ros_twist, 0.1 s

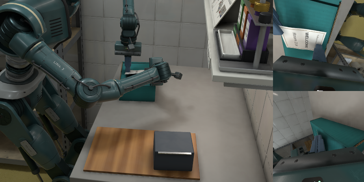R 481 88 903, -25 87 -43, 11 -41 -90, 0. L 374 120 891, -1 0 -100, -100 -6 1, 0. Base. Camera 586 -1295 1555, -11 87 -48, 99 13 2

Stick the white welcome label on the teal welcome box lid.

right_twist: {linear: {x: 0.008, y: 0.002, z: -0.006}, angular: {x: 0.00, y: 0.00, z: 0.00}}
right_gripper: {position: 0.018}
left_twist: {linear: {x: -0.006, y: -0.005, z: -0.024}, angular: {x: 0.00, y: 0.00, z: 0.00}}
left_gripper: {position: 0.000}
cmd_vel: {linear: {x: 0.000, y: 0.000}, angular: {z: 0.00}}
